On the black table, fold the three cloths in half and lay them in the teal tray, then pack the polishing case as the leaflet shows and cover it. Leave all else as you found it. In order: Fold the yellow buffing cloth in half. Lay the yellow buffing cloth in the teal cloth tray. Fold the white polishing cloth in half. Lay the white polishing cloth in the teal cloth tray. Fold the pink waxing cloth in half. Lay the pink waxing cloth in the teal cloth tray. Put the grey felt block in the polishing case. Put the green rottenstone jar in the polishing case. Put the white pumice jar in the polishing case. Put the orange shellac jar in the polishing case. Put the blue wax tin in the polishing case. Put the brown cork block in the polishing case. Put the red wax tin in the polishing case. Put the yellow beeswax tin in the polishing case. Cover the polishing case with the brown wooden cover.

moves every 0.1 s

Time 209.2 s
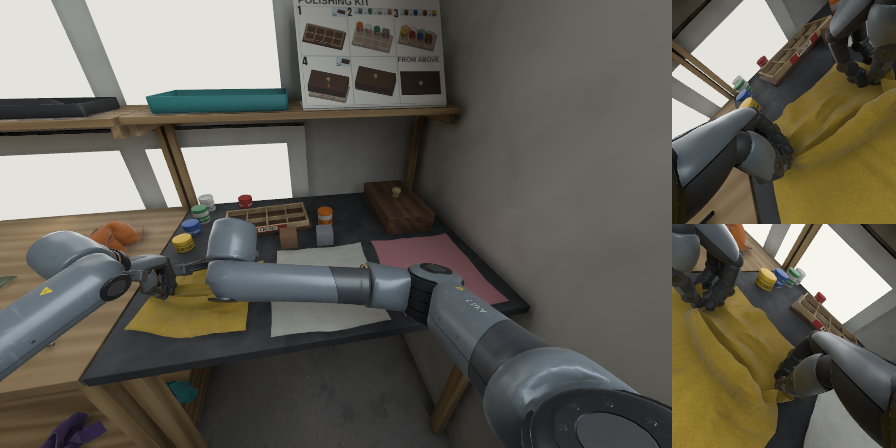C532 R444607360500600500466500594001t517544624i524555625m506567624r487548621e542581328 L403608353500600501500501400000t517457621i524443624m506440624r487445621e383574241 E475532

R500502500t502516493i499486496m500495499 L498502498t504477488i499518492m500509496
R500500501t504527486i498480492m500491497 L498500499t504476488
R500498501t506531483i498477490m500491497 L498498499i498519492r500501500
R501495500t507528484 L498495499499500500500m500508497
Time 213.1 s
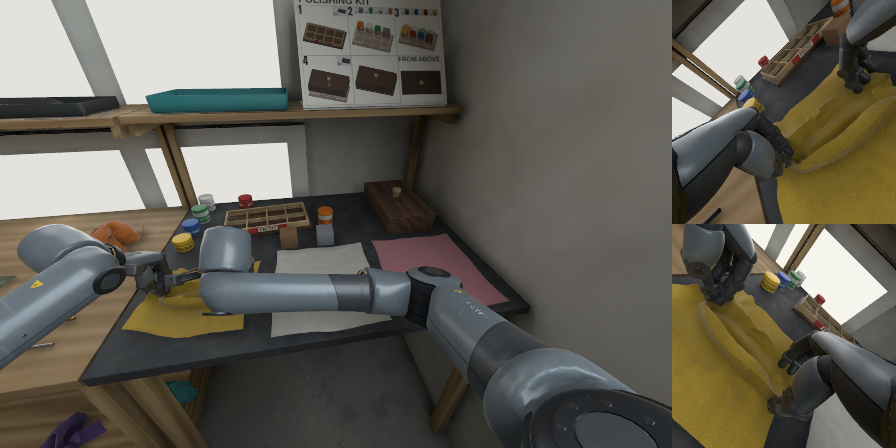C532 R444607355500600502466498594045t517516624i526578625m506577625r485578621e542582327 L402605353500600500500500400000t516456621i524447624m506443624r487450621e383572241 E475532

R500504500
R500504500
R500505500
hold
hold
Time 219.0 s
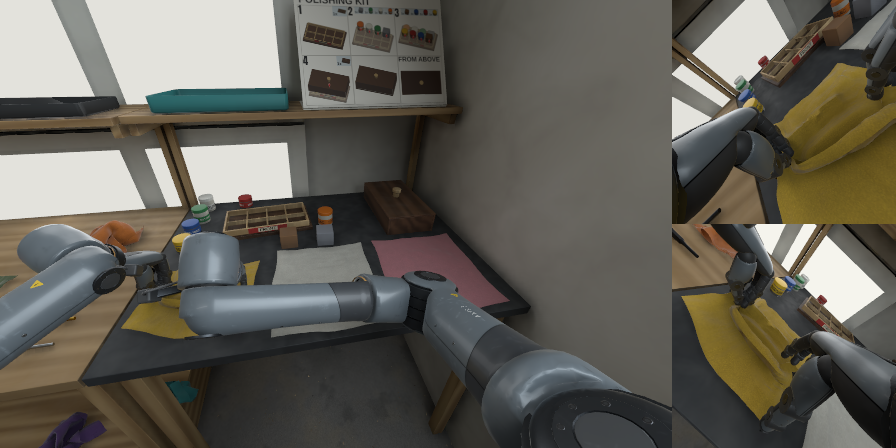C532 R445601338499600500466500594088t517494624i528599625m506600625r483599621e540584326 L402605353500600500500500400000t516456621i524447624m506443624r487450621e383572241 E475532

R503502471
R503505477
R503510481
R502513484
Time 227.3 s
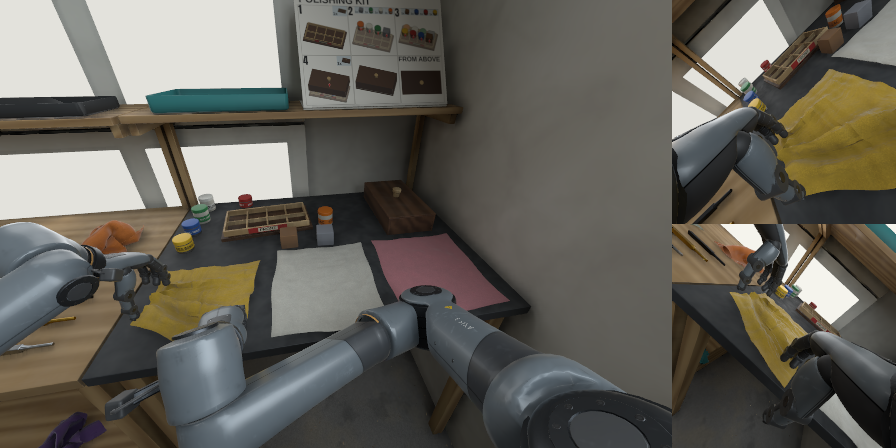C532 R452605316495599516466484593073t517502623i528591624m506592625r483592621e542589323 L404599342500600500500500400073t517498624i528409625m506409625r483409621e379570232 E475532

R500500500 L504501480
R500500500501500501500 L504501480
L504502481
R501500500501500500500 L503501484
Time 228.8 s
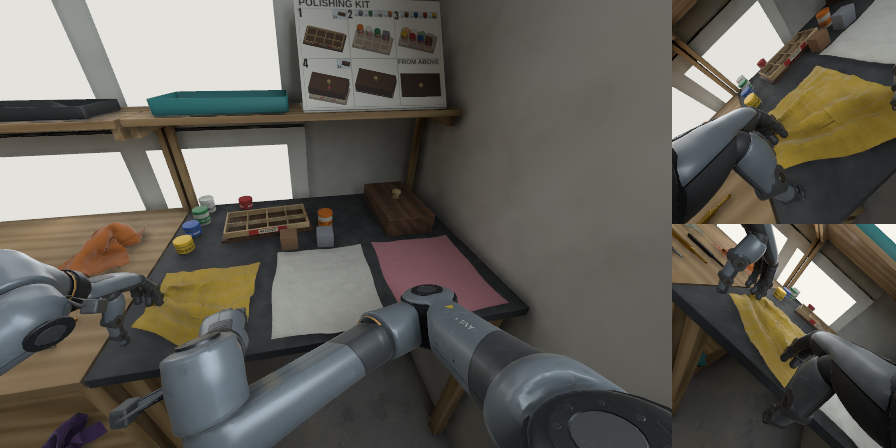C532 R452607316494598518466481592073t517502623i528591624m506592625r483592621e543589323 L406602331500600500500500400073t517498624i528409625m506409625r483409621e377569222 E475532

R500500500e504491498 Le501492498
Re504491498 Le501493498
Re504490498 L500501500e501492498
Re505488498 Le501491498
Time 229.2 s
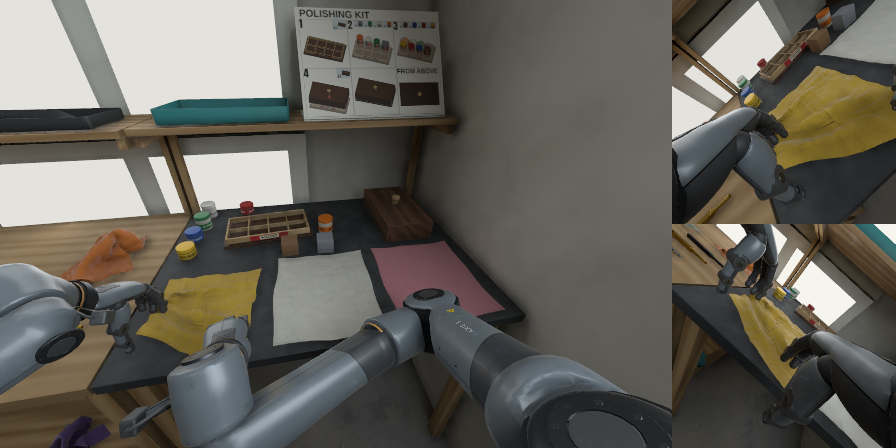C532 R452613316494598518467481592073t517502623i528591624m506592625r483592621e544591322 L406608331500600500500500400073t517498624i528409625m506409625r483409621e378571221 E475532

Re505487498 Le502490498
R500500499e505487497 Le502490498
Re505486497 Le502489498
Re505485497 L500501499e502489498
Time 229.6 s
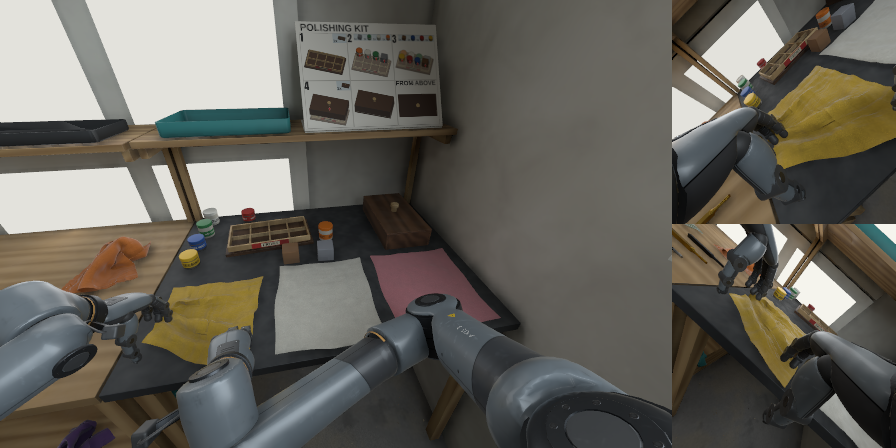C532 R452621316494598518467481592073t517502623i528591624m506592625r483592621e546593321 L406616331500600500500500400073t517498624i528409625m506409625r483409621e378575220 E475532

R501501500e505484497 Le502488498
Re505484497 Le503488498
Re504484496 Le503488499
Re503484496 Le503488499
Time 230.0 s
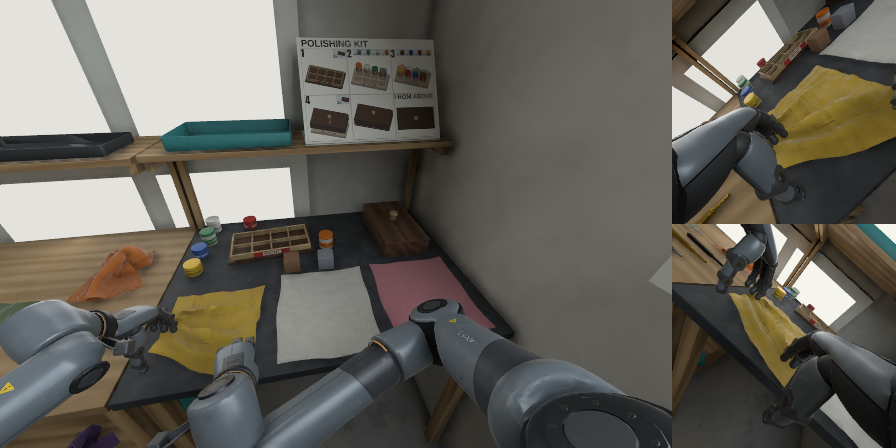C532 R452630316494598518467481592073t517502623i528591624m506592625r483592621e547595319 L406625331500600500500500400073t517498624i528409625m506409625r483409621e380578220 E475532

R500500499e503484496 Le503488499
Re503484496 Le504488499
Re502483496 L500500500e504488499
Re502483496 Le504488499
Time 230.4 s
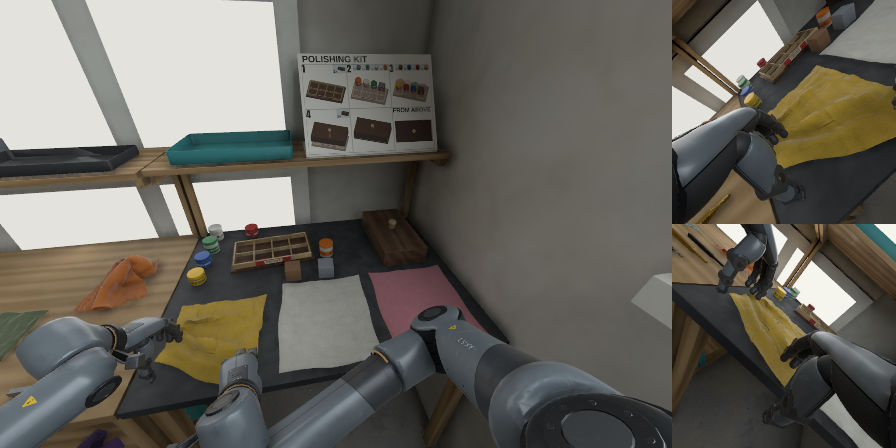C532 R452640316494598518467481592073t517502623i528591624m506592625r483592621e548598318 L406634331500600500500500400073t517498624i528409625m506409625r483409621e381583219 E475532

Re502483496 Le504488500
Re502483496 Le504488500
Re501484496 Le504488500
Re501484496 Le504488500
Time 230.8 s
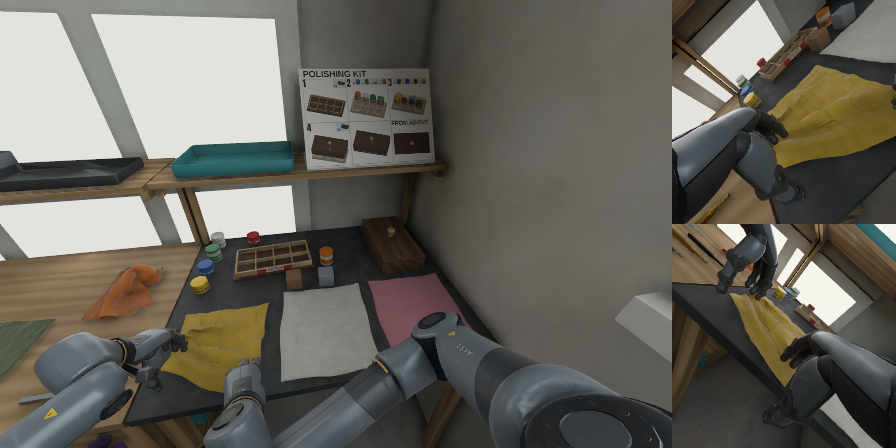C532 R452649316494598518467481592073t517502623i528591624m506592625r483592621e549600316 L406644331500600500500500400073t517498624i528409625m506409625r483409621e383587219 E475532

R501500499e501484496 Le505488500
Re500484496 Le505488500
Re500484496 L500500499e505489500
Re499484496 Le505489500
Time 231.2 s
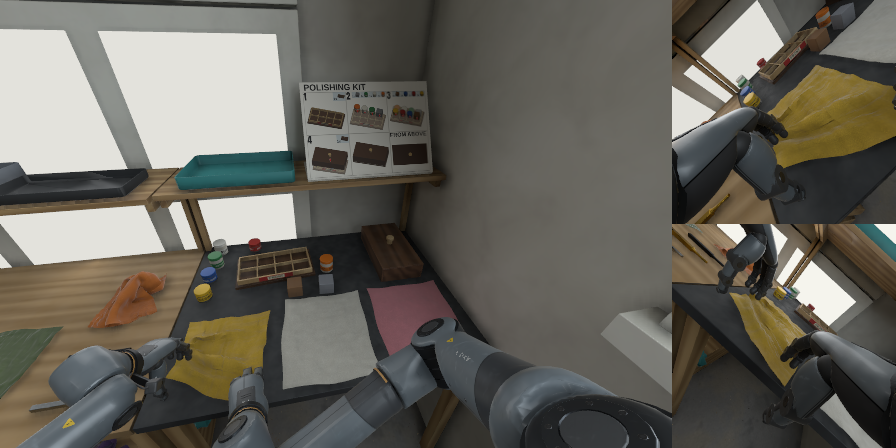C532 R452658316494598518467481592073t517502623i528591624m506592625r483592621e548602314 L406653331500600500500500400073t517498624i528409625m506409625r483409621e385591220 E475532

Re499485496 Le505489501
Re499487496 L500500500500500501500e504490501
Re499490497 Le504492501
R500499500e499491497 Le503494500
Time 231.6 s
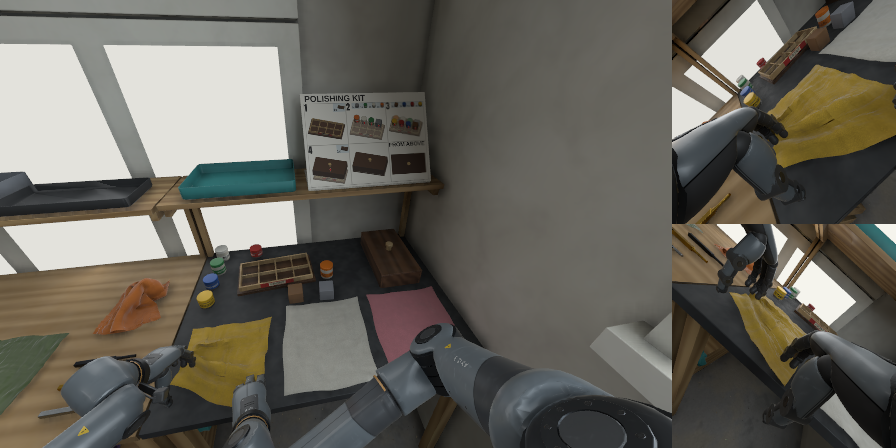C532 R452666316494598518467481592073t517502623i528591624m506592625r483592621e548604313 L406660331500600500500500400073t517498624i528409625m506409625r483409621e387594220 E475532

Re500492498 L500499499e503494500
Re500493498 Le502495500
hold
R500499500e500496499 Le501497501
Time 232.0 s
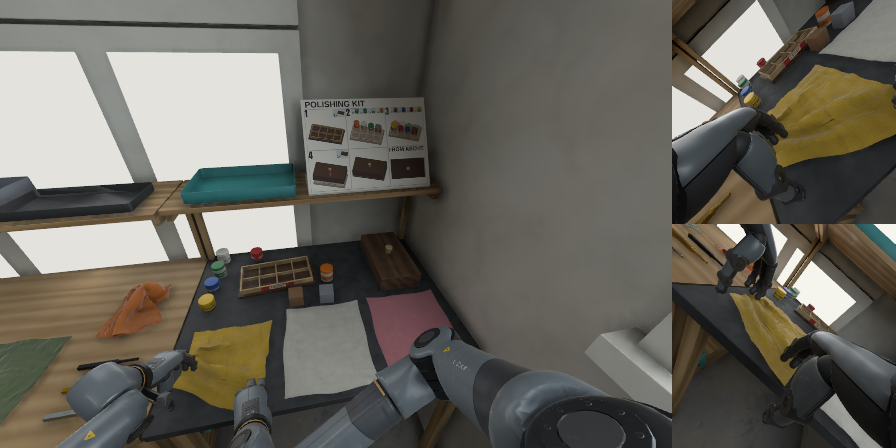C532 R452669316494598518467481592073t517502623i528591624m506592625r483592621e547605312 L406664331500600500500500400073t517498624i528409625m506409625r483409621e388595220 E475532

hold
hold
hold
hold
hold
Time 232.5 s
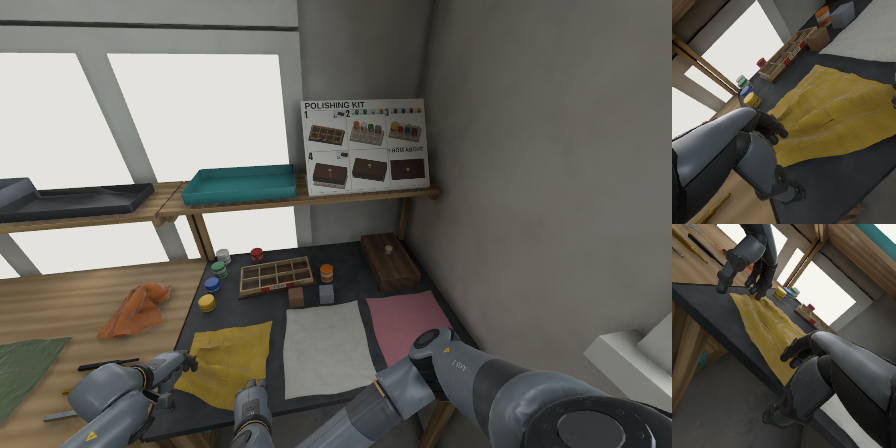C532 R452670316494598518467481592073t517502623i528591624m506592625r483592621e547605311 L406664331500600500500500400073t517498624i528409625m506409625r483409621e388596220 E475532

R500501501502499501500 L500501500
R499503503504499501500 L500504500499500500500
R498505504506500502500 L500507500
R498506505507500503500 L499507500499500500500
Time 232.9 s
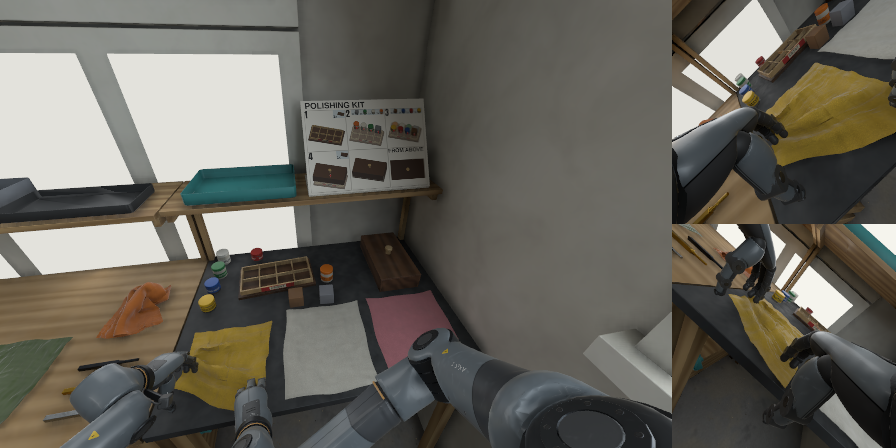C532 R451671318492597523466476591073t517502623i528591624m506592625r483592621e547606311 L406666331500600499500499400073t517498624i528409625m506409625r483409621e389596221 E475532

R498507505507500503500 L499508500499500500500
R498506505507500503500 L500507500499500500500
R498505505506500502500 L500506500499500500500
R499505503505500502500 L500505500
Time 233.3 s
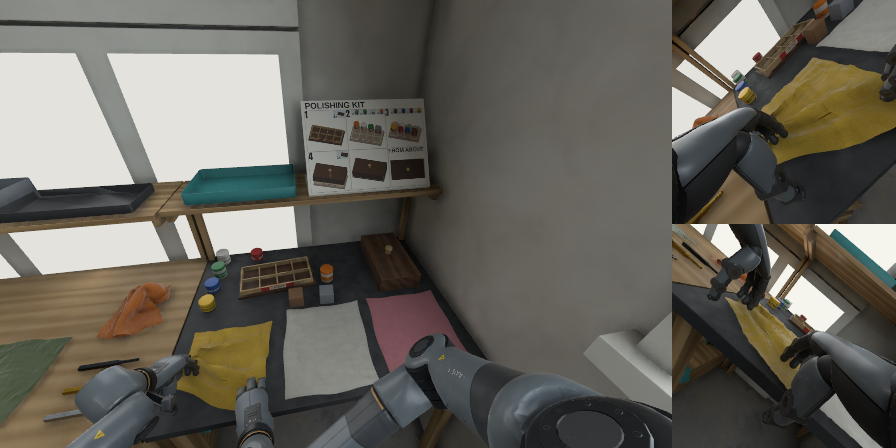C532 R450673320488594533467465588073t517502623i528591624m506592625r483592621e545607309 L405669331500600497500497400073t517498624i528409625m506409625r483409621e390597222 E475532

L500503500
R500500501
L500500500
hold
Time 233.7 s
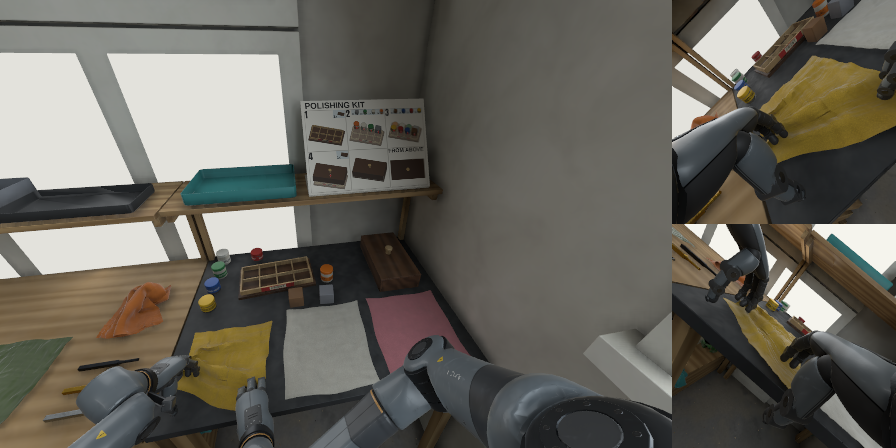C532 R450674321487593535468463587073t517502623i528591624m506592625r483592621e545608309 L405670331500600497500497400073t517498624i528409625m506409625r483409621e390597222 E475532

R500500500
R500502500 L500501500
R500503500 L500502500
R500503500 L500503499
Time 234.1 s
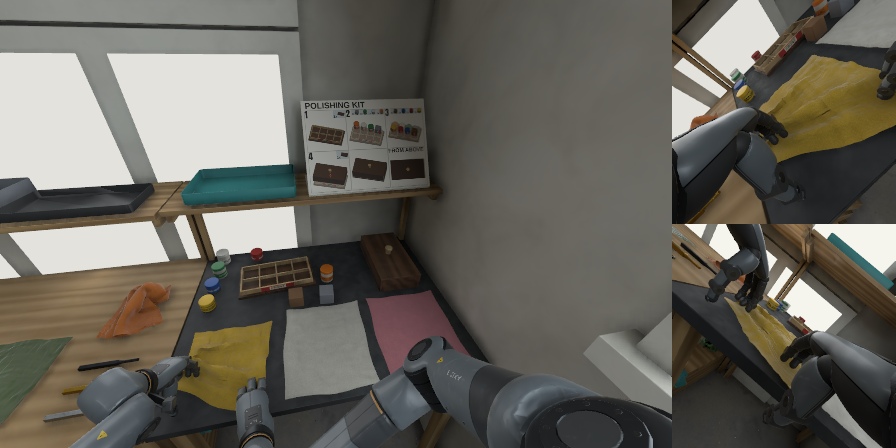C532 R450675321487593535468463587073t517502623i528591624m506592625r483592621e545608309 L405671331500600497500497400073t517498624i528409625m506409625r483409621e390598222 E475532

R500503499 L500503499
R500504499 L500503500
R500504500 L500503500
R500503500 L500503500
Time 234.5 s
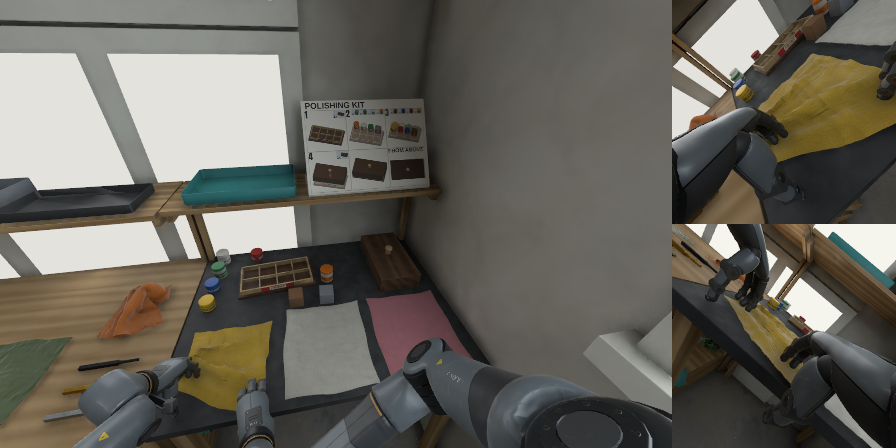C532 R450676321487593535468463587073t517502623i528591624m506592624r483592621e544608308 L405672331500600498500498400073t517498624i528409625m506409624r483409621e390598223 E475532

R500504500 L500504500
hold
R500503500
hold
Rm500498501
L500503499498500499500m500498501
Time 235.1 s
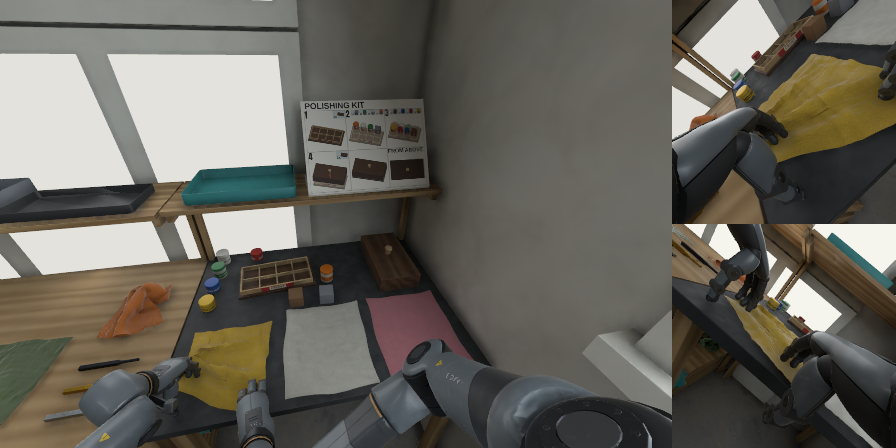C532 R450676321487592536468462587073t517502623i528591624m506593624r483592621e544609308 L405672331499600498500498400073t517498624i528409625m506409624r483409621e390599223 E475532

L500503498497500499500
R500503501498500499500 L500503496497500499500
Rm500497500 L500504494
R500504501 L501505494
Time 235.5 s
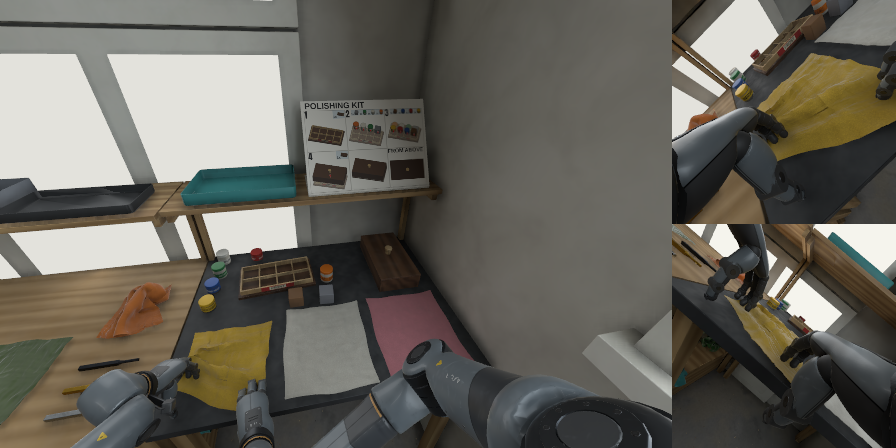C532 R450676321487593535468462587073t517502623i528591624m506593624r483592621e544609308 L405672330500600497500497400075t517498624i528409625m506406625r483409621e390598222 E475532

Rm500497501 L501505494
Rm500497501 L501505493m500504500
Rm500496501 L501505492m500507500
R500503501 L501505492m500508500
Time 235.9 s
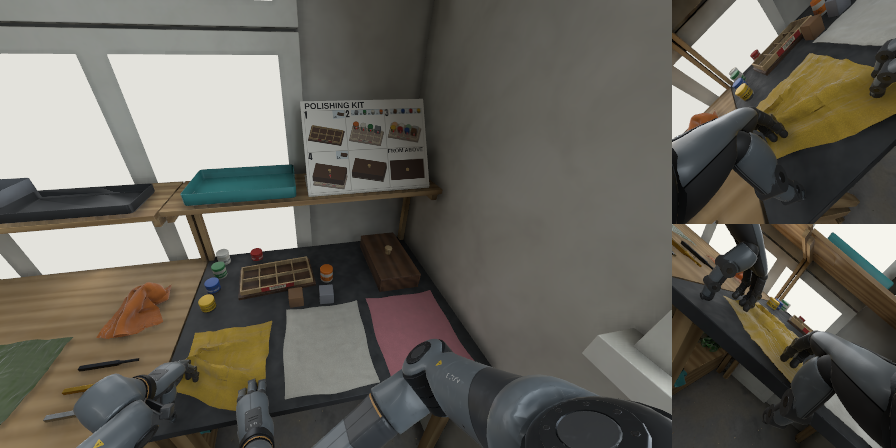C532 R449676321487593536468462587073t517502623i528591624m506592624r483592621e544609308 L405672328500600497500497400076t517498624i528409625m506403624r483409621e390598220 E475532

Rm500496501 L500505493m500509501
R500504501 L500505493m500510501
L500505492m500511501
L500505492m500511500
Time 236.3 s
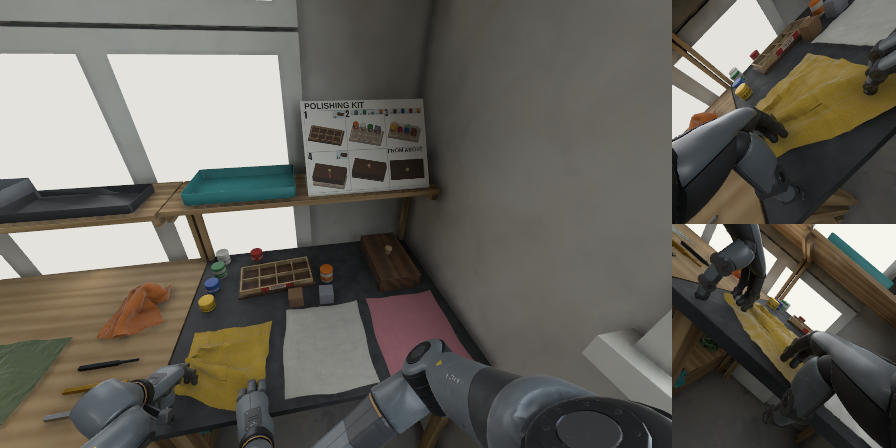C532 R449676321487593536468462587072t517502623i528591624m506592625r483592621e544609308 L406672326500600497500497400075t517498624i528409625m506406625r483409621e389598218 E475532

L500506492m500510500
R500503500m500496501 L500506492m500509500
L500505492
R500504501 L500505492m500509500
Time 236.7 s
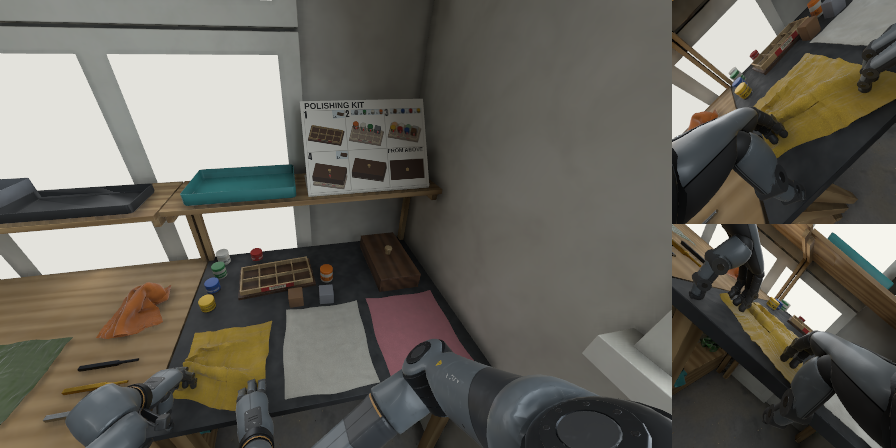C532 R449676321487593535468462587072t517502623i528591624m506592625r483592621e544609308 L406672324500600497500497400073t517498624i528409625m506408624r483409621e389598216 E475532

L499506492
L499506492
L500505492m500506500
R500504500 L500506491
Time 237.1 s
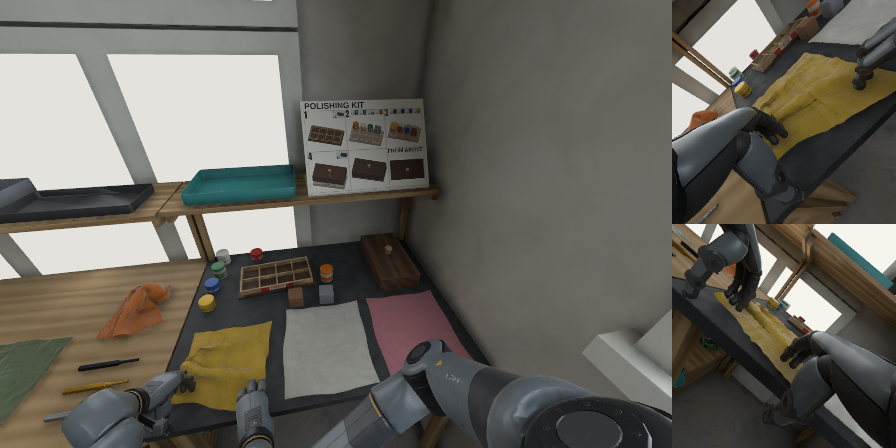C532 R449676321487593536468462587072t517502623i528591624m506592625r483592621e544609308 L406672322500600497500497400072t517498624i528409625m506410624r483409621e388597215 E475532

L500506492
R500504500499499499500m500496500 L500506492499499500500
R501504499500499500500 L500507491502499500500m500506501
R501504498501500501500 L500508490504500499500
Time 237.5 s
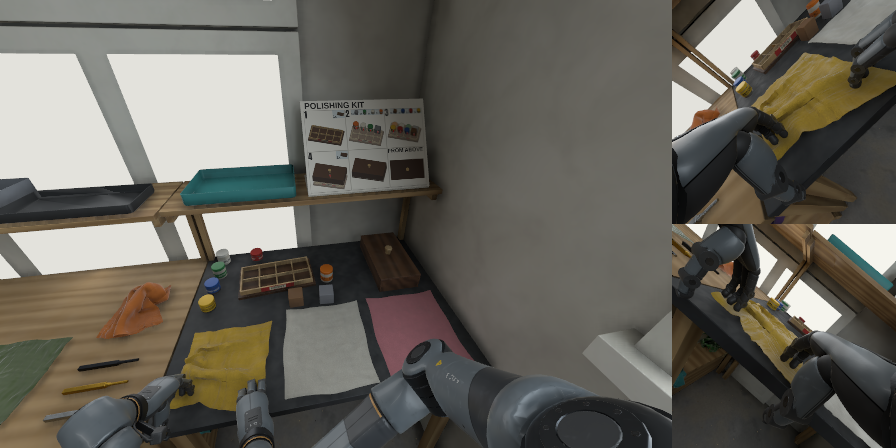C532 R449676321487592536468461586072t517502623i528591624m506592625r483592621e544609308 L406672320500600500500500400073t517498624i528409625m506409624r483409621e389598211 E475532

R501504497502500501500 L500508489505500499500m500506501
R501504496502500500500 L500507489505500500500m500507500
R501504496502500500500 L500507490505500500500
R501504496502500501500m500494500 L500507491505500499500
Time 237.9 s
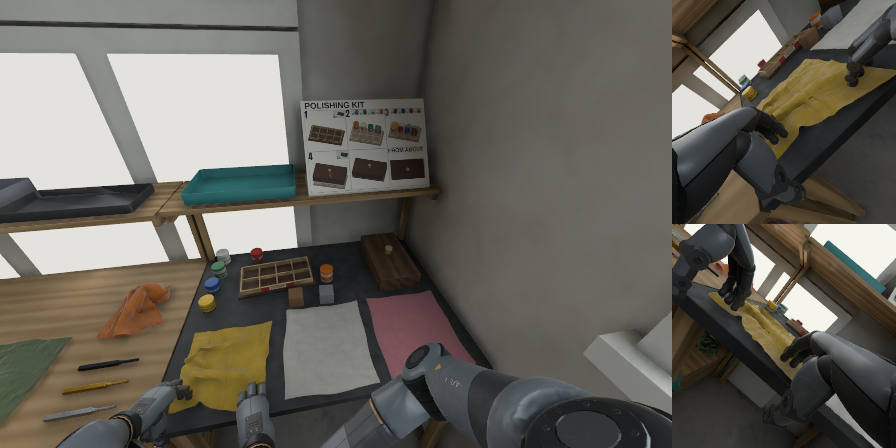C532 R450677320486590540468457585073t517502623i528591624m506594625r483592621e543610306 L406673317500599510500510401073t517498624i528409625m506408625r483409621e391600204 E475532

R501503497502500501500m500493500 L501506491506499499500
R502503496502500501500i500499501 L501506491506499500500
R502504496502500501500m500492499 L501506492506500500500
R502504496502500501500 L500506492506500500500
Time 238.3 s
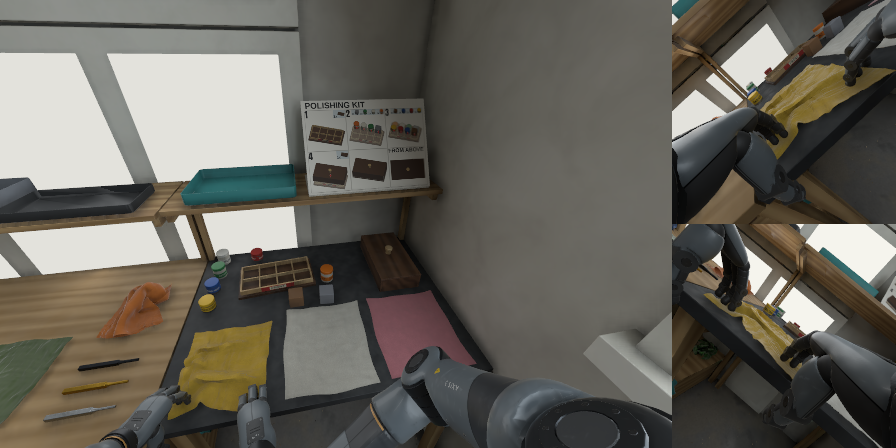C532 R450677319484588544469453583074t517502623i528592625m506593625r483592621e543611305 L407674315500598521500521402073t517498624i528409625m506409625r483409621e396604197 E475532

R501504496502500500500i500499500 L500506492507500500500m500506499
R501504496502500500500m500492500 L501506492507500499500
R501504496502500501500i500498500 L501506493506500499500m500505499
R502503496502500501500 L500505493506500500500m500504500
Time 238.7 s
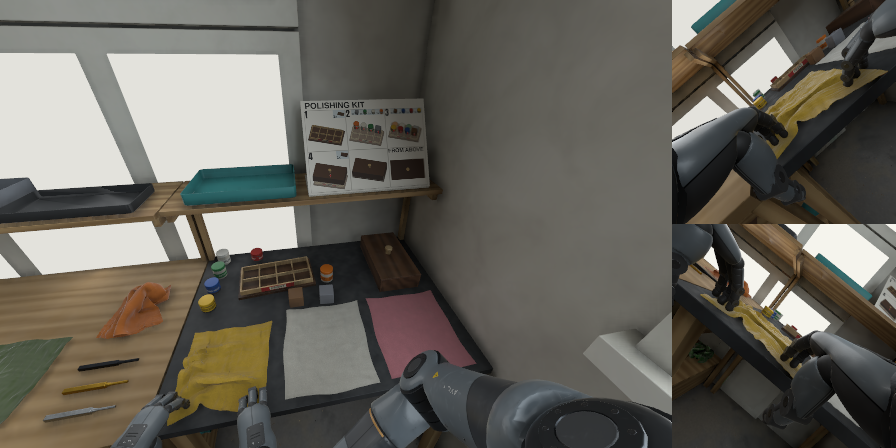C532 R451678318483586548470449581073t517502623i528592625m506593624r483592621e543612304 L407675313501595531500531405072t517498624i528409625m506411624r483409621e403609191 E475532

R502504496502500501500 L500505493507500500500m500503500
R502504496502500501500i500498500m500492500 L501505493507500500500
R501504496502500501500 L501505493507500500500
R501504496502500500500 L501505494507500500500m500502500
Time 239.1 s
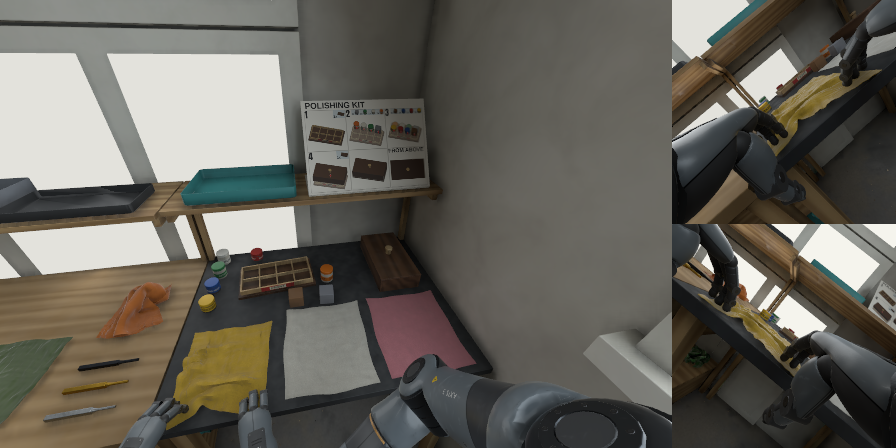C532 R451678317481583552471445578073t517502623i528592625m506592625r483592621e542613303 L407677311501591541500541409072t517498624i528409625m506410624r483409621e411613186 E475532

R501503496502500500500 L500505494507499500500
R502503496502500501500i500497500m500491499 L500505494507499500500
R502504496502500501500 L500504494507500500500
R502504496502500501500 L501505494507500500500m500502501
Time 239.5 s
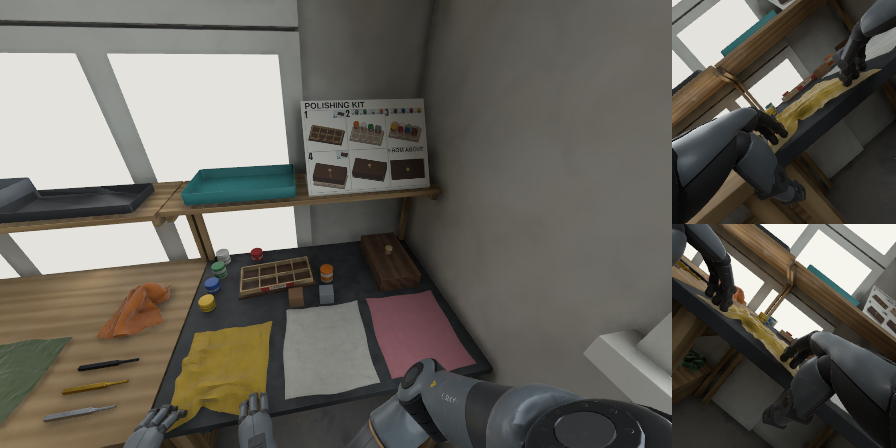C532 R451679317480581556472441576072t517502623i528591625m506591624r483592621e541613301 L407678309501586551500551414073t517498624i528409625m506409624r483409621e420617183 E475532

R501504496502500501500 L501504495507500500500
R501504496502500501500 L500504495507500500500m500502500
R501503496502500500500 L500504495507500500500
R501503496502500500500 L500504495507500500500
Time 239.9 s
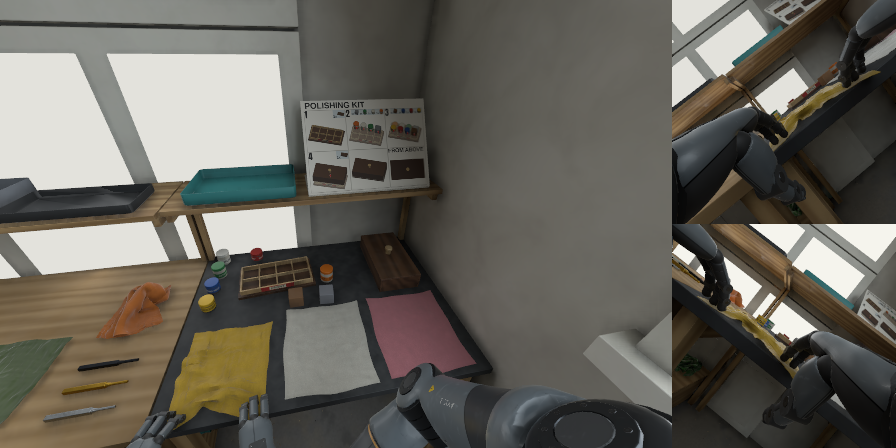C532 R451679316479578559473437573072t517502623i528591624m506591624r483592621e540614300 L407679307501580560500560420073t517498624i528409625m506409625r483409621e426619182 E475532

hold
Rm500494500 Lm500502500
hold
hold
Ri500498501 L500499500501499500500t500495500i500505500m500506500r500505500
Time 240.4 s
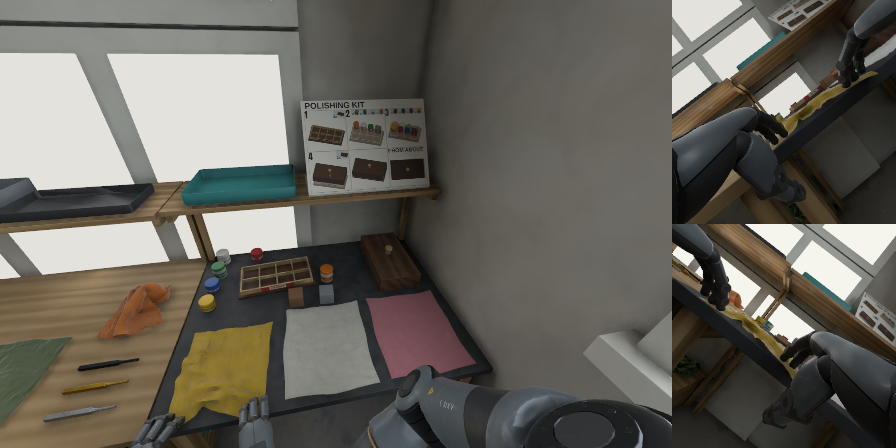C532 R452679315479577560473436572072t517502623i528591624m506591624r483592621e540615299 L407679307500578563500563422073t517498624i528409625m506409625r483409621e428620182 E475532

L500497501502499500500m500505500
R501502499m500495500 L501495502503500500500i500505500m500505500r500505500
L500496503503500500500t500496500i500505500m500505500r500505500
L499497506504500500500t500496500
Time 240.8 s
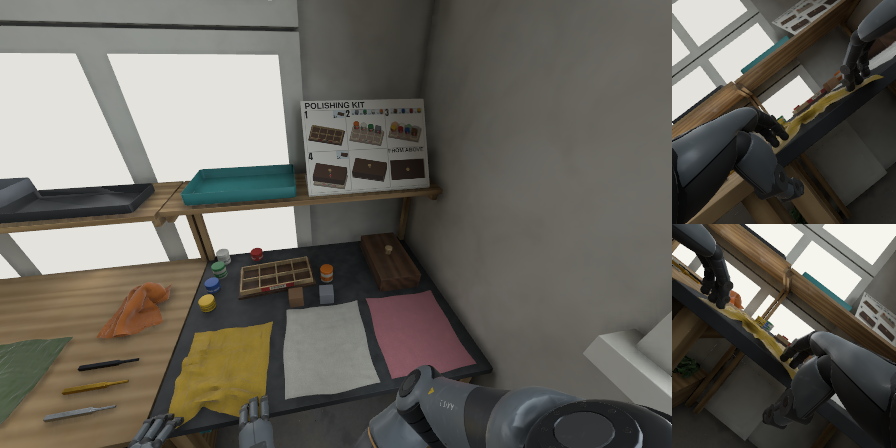C532 R452679315479577560473436572072t517502623i528591625m506590624r483592621e540615299 L407678308500575566501566425060t517492624i527416625m506416625r484416621e430621182 E475532

L499498509504500500500t500499500i500501500m500500499r500503500
Rm500496500 L499499511504500500500t500493500i500504500m500502500
L498499511503500500500t500498500i500501500m500501500
Ri500497500 L498500509502500500500t500495500i500503500m500502500
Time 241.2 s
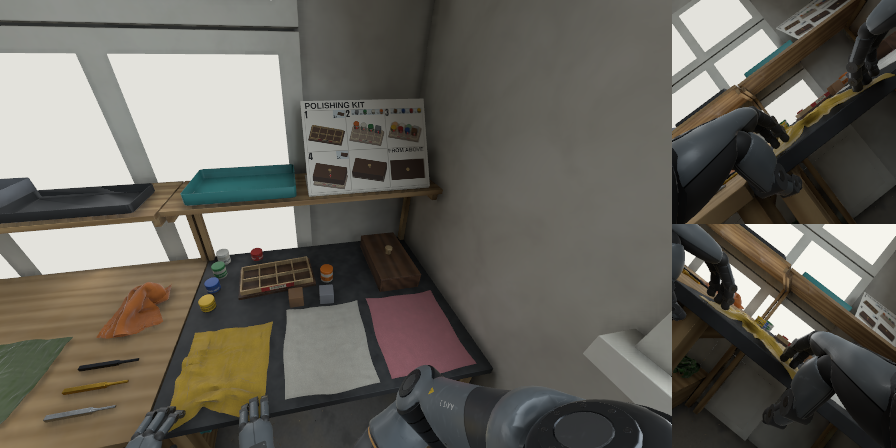C532 R452679315478577560473436572072t517502623i528591625m506590624r483592621e540615299 L407677312500571570500570429053t517488624i527418625m506418625r484418621e430622186 E475532

L498500507502500500500t500501500i500499500m500499500
Rm500497500 L499503504m500499500
L500505502
hold
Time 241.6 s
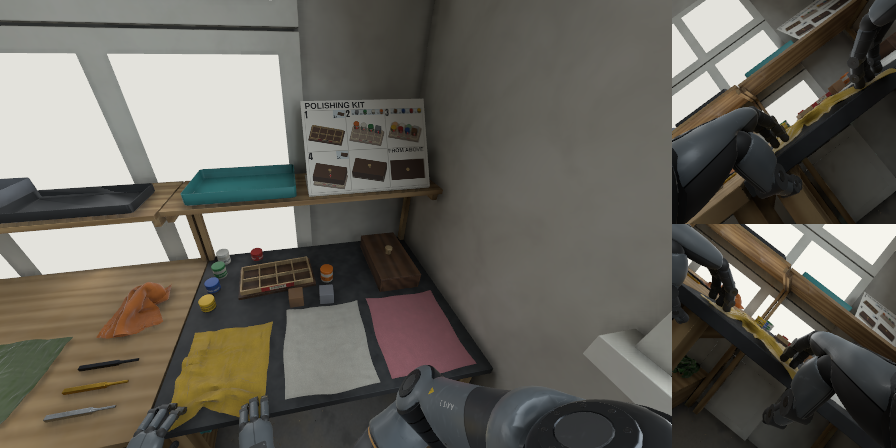C532 R452679315479577560473436572072t517502623i528591625m506590624r483592621e540615299 L407679314500570571501571430055t517488624i527418625m506417624r484418621e431623189 E475532

hold
Ri500497499 Lm500501500
Rm500498500
Ri500498500
L500502500
L500503500
